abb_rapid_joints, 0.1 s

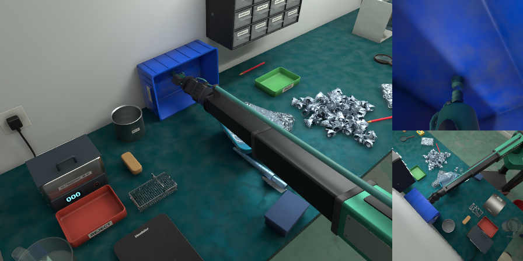R joints -34 78 273 273 -49 15 -19, 1020 692 102, 71 71 -4, -31 27 -91, 0. Torso joints 579. Camera -62 425 798, 73 12 -68, 13 -99 -4
MoveAbsJ [-33.7,77.6,272.6,272.6,-48.5,15.2,-18.7], vmax, fine, tool0;
g_MoveTo 0.0;
Set_torso [578.8];

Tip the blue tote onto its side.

MoveAbsJ [-33.6,77.7,272.1,272.1,-48.7,15.2,-18.5], vmax, fine, tool0;
g_MoveTo 40.0;
